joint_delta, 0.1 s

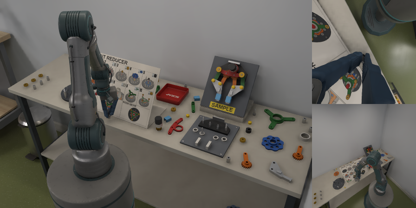R joints -39 13 138 0 28 -17, 301 218 896, 0 0 -100, -84 55 0, 6. Torso joints 143. Base. Camera -491 -879 1911, 58 56 -59, 67 -75 -5

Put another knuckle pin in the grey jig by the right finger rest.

R521441485501574478494
